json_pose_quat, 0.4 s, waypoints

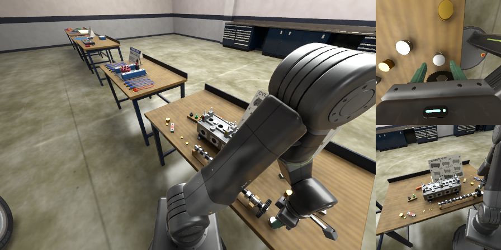R 67 -372 65, 0 1 -100, -61 79 0, 60. Base. Camera -86 -4 703, 75 -1 -66, -2 -100 0
{"arm": {"position": [0.067, -0.372, 0.065], "rotation": [0.002, -0.325, 0.946, 0.003], "gripper": 0.060}, "base": [0.000, 0.000, 0.000]}

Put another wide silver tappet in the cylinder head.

{"arm": {"position": [0.066, -0.371, 0.031], "rotation": [0.001, -0.324, 0.946, 0.001]}}
